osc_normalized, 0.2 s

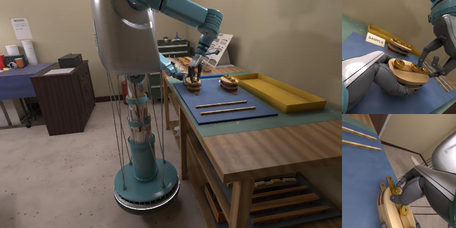R 322 -133 948, 0 0 -100, -93 -38 0, 17, tips 15 24 124, 15 70 126, 6 44 74. L 340 -61 901, -25 -92 -31, -97 24 6, 70, tips 16 -4 125, 22 -90 126, 5 -88 125. Base. Camera -218 -1164 1266, 32 85 -41, 93 -37 -5

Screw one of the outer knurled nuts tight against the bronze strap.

[0.000, 0.000, 0.000, 0.000, 0.000, 0.000, 0.78, -0.002, 0.027, 0.000, 0.001, -0.031, 0.000, 0.000, 0.000, 0.000, 0.000, 0.000, 0.000, 0.000, 0.000, 0.000, -0.15, 0.000, 0.000, 0.000, 0.000, 0.000, 0.000, 0.000, 0.000, 0.000, 0.000, 0.000, 0.000]
